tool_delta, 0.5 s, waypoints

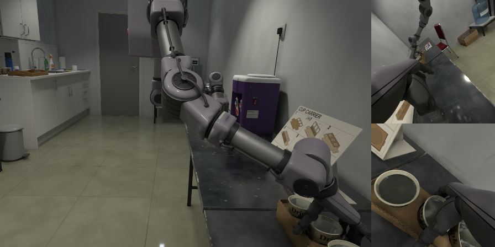R 356 393 506, -12 99 -1, 99 12 7, 96, tips 21 -18 121, 25 99 123, 5 98 124, -15 97 119, -44 123 84. L 159 268 1143, 1 99 -14, -8 14 99, 71, tips 15 12 123, 26 -105 125, 5 -44 74, -11 -40 66, -27 -37 59. Base. Camera 1192, 1 25 97, 100 -5 0

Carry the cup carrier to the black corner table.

R500492446500500499500t494489494i502519493m500520494r498522495l500502498 L500500499500500501501t500500500i500501500m500500500r500500500l500500500 B500499500
